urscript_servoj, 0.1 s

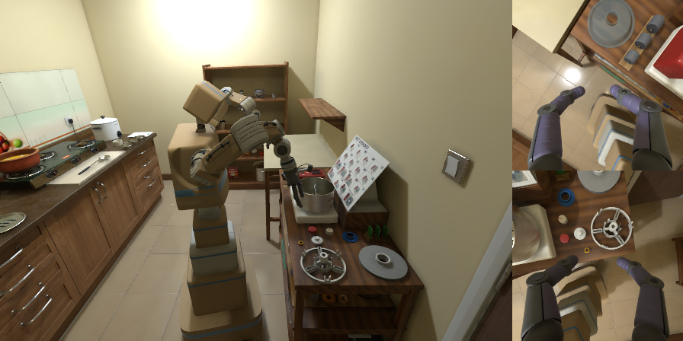R joints 146 40 -131 123 -71 12 -81, 399 -339 283, 31 -15 -94, -43 -90 0, 59, tips 0 -38 146, 0 38 147. L joints 142 42 -124 123 -76 11 -82, 400 339 282, 31 14 -94, 42 -91 1, 38, tips 0 27 146, 0 -27 146. Torso joints 478. Base. Camera 78 -1134 822, 15 89 -43, 98 -19 -4
servoj([2.5489, 0.6989, -2.2798, 2.1485, -1.2380, 0.2158, -1.4182]) # right
rq_move(135) # right
set_thumb([0.000, -0.038, 0.146]) # right
set_index([0.000, 0.038, 0.147]) # right
servoj([2.4770, 0.7393, -2.1681, 2.1403, -1.3245, 0.1962, -1.4369]) # left
rq_move(178) # left
set_thumb([0.000, 0.027, 0.146]) # left
set_index([0.000, -0.027, 0.146]) # left
set_torso([0.478])
set_base([0.000, 0.000, 0.0000])

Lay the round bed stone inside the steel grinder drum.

servoj([2.5488, 0.6991, -2.2796, 2.1490, -1.2377, 0.2149, -1.4177]) # right
rq_move(133) # right
set_thumb([0.000, -0.039, 0.146]) # right
servoj([2.4761, 0.7374, -2.1685, 2.1382, -1.3248, 0.1967, -1.4377]) # left
rq_move(177) # left
set_index([0.000, -0.028, 0.146]) # left
set_base([-0.006, -0.040, 0.1195])
